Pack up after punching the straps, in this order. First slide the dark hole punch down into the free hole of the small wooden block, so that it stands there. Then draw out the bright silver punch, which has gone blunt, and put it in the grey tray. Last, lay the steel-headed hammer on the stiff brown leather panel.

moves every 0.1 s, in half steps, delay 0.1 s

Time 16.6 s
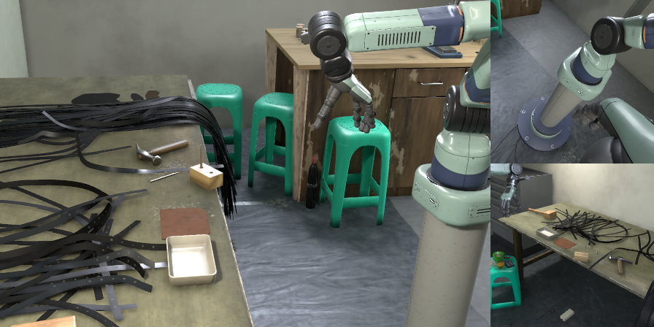C525 R558620566482598507589514544096t515488623i521606624m504606625r487607622l472604602e638555542

hold
Rm500498500
Ri498500500m500481499r500489501l500498501
Ri496500500m500456485r500458494l502476507
Ri495500500m502446462r502437467l506446496
Rm502461457r503451448l507440468
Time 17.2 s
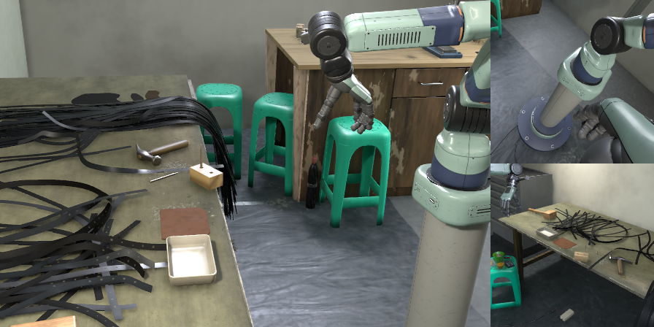C525 R558620566482598507589514544085t515488623i518605624m504571616r487575619l473588608e638555542

Ri498500500m502484470l505463455
Rl501490466
Rm500499494l500500486
Rt500501500i500499500m500500496r500501495l500501494
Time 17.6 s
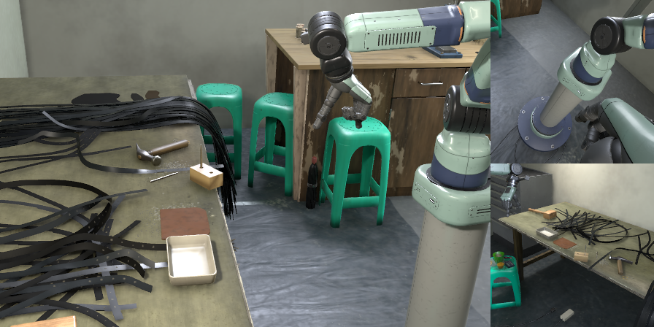C525 R558620566482598507589514544072t515488623i515605624m506544578r490539571l479538564e638555542

R491504508502494501500t500512501i500489501m500500497
R477508520502486504500t500515501i500487501
R459514537502474507500t500513498i500485494
R446518552503466510500t500511493i500486487
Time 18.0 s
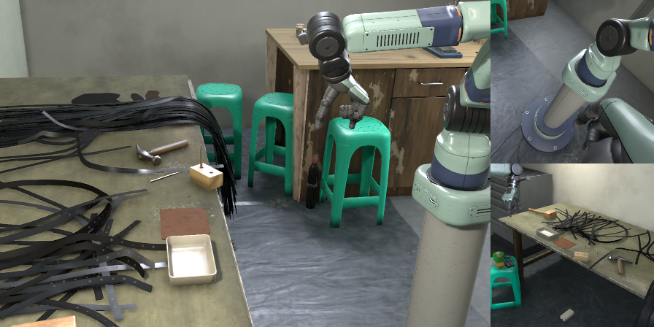C525 R556621568480598506586514548053t515501624i515593625m506544574r490540566l479539560e638555542

R435522559502460511500t501512484i501487484
R432522564503456512500t501510485i501490489
R429524564503456512500t500511490i501490495
R429524567505454514500t501511496i501491499
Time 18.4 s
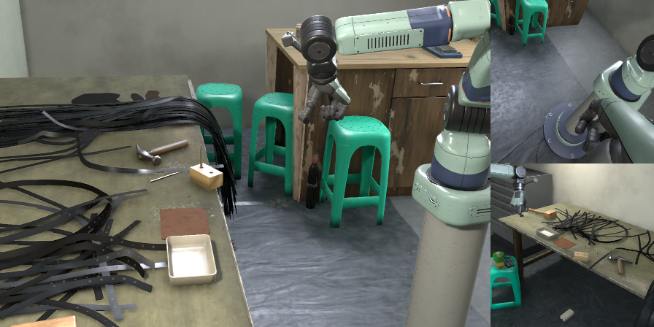C525 R544624577473596502571519567029t517515608i516575608m506544574r490540566l479539560e634554544

R428524566504456515500t501510499i501488500
R428522566504454515500t501509499i501495500
R428524566502454514500i501495500
R428524569503454512500t500505500
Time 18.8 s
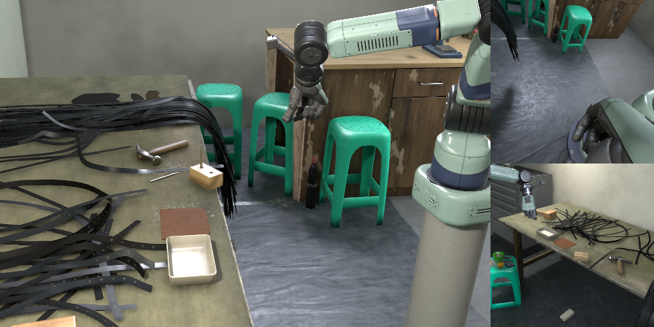C525 R531628589466594495549522584011t517528606i518565608m506544574r490540566l479539560e629553547

R428524569503456512500t499497500i500496499
R428524566505456514500t501506496i502488494m500500497r500500497l501501498
R428524566504456515500t501502500i500499500m501500500r500499500l500501500
R427524567504456515500t500502501i499503502m500500501r500500501
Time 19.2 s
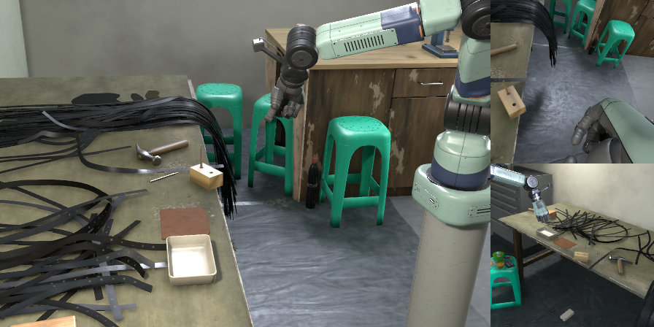C525 R519633600462592487523523595003t518532604i519556605m506544573r490540565l479539559e623551552

R428522569504456515500l500500501
R427524567504454515500
R427524567502454514500
R427524567503454512500
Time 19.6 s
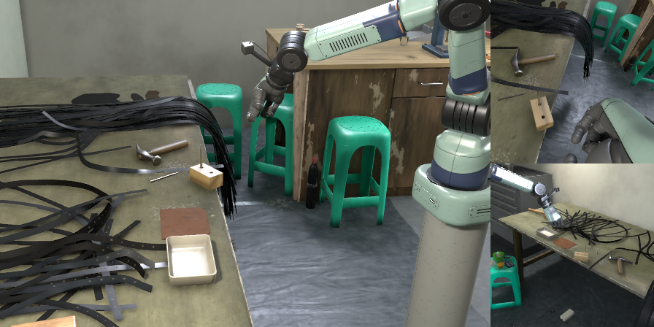C525 R506637611460589478495522597006t517532606i518561608m506544574r490540566l479539560e614548561

R427524567503456512500
R427524567504456515500
R427524567502456514500
R427522567502456514500
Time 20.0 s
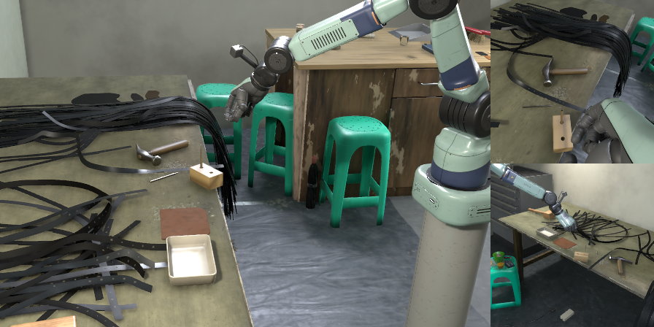C525 R493642622461586468468519593006t517532606i518561608m506544574r490540566l479539560e603546577

R428520566502456514500
R428520566502458514500
R428522566502458514500
R425522566502456514500
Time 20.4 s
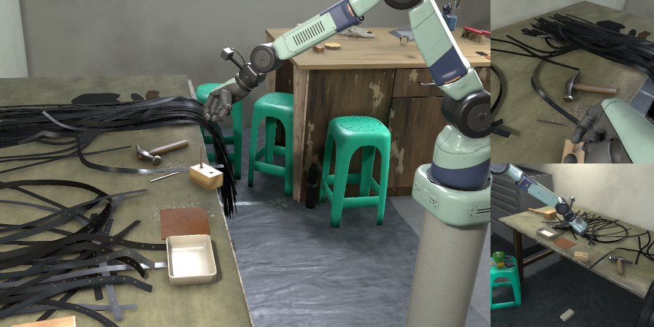C525 R481646633464584460443515581006t517532606i518561608m506544574r490540566l479539560e593546602

R424522568502456514500
R423520569504456515500
R421528568504456515500
R418542566504456511500
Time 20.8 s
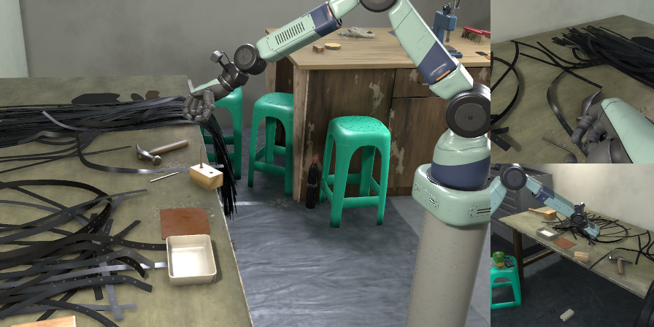C525 R468650643470583453423508563006t517532606i518561608m506544574r490540566l479539560e587555631

R420564553508464506500
R432590531512476497500
R448608503517492490500
R463618479519506484500
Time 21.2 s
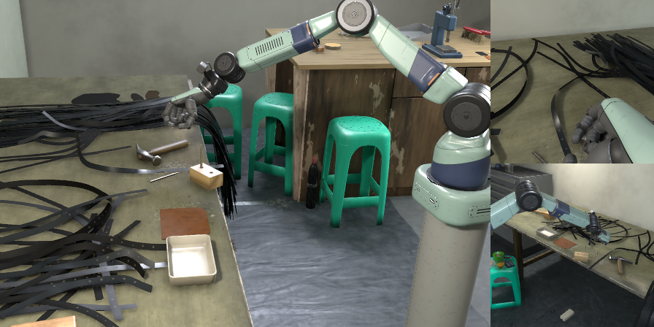C525 R455662652478585452412504547006t517532606i518561608m506544574r490540566l479539560e578574647

R475608466519512484500
R484590468516514485500
R490562477513510490500
R494534488508506493500
